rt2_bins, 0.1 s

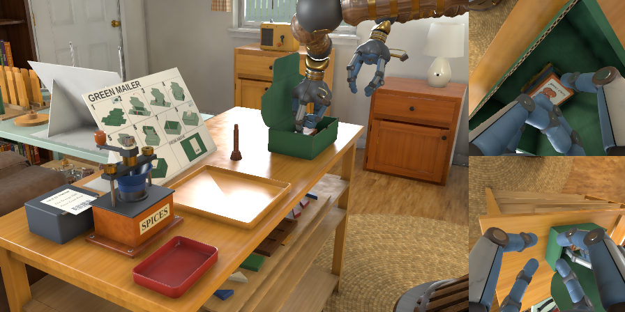R 554 -271 168, 9 49 -87, 62 66 43, 50, tips 0 -35 179, 35 0 179, 0 35 179, -34 0 178. L 670 -39 59, 10 -3 -99, 3 100 -2, 80, tips 0 44 178, -25 0 113, 0 -56 181, 14 0 153. Base. Camera 165 1340 537, 46 -81 -37, -87 -50 0

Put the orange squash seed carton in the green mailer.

0 128 128 128 128 128 128 190 128 128 128 128 128 128 128 128 128 128 128 128 128 128 128 128 128 128 134 128 134 129 128 128 128 128 122 129 128 128 128 128 128 128
